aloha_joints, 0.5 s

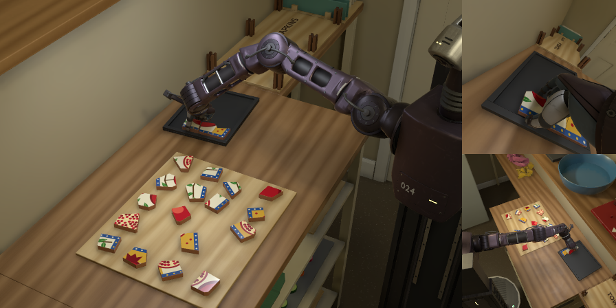R joints 33 102 -84 65 80 -62 145, 104 -742 29, 9 -28 -96, -95 -32 1, 27, tips 13 13 105, 13 67 105, 5 38 52, -9 35 47, -18 35 43. Torso joints 654. Base. Camera 1179 465 1138, -57 -56 -60, -70 71 1
[0.570, 1.775, -1.468, 1.141, 1.395, -1.088, 2.536, 0.34, 0.013, 0.013, 0.105, 0.013, 0.067, 0.105, 0.005, 0.038, 0.052, -0.009, 0.035, 0.047, -0.018, 0.035, 0.043, 0.654, 0.000, 0.000, 0.000]

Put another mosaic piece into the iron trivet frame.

[0.568, 1.778, -1.468, 1.162, 1.387, -1.087, 2.553, 0.15, 0.014, 0.025, 0.103, 0.014, 0.055, 0.104, 0.005, 0.037, 0.053, -0.009, 0.035, 0.047, -0.018, 0.035, 0.043, 0.653, 0.000, 0.000, 0.000]
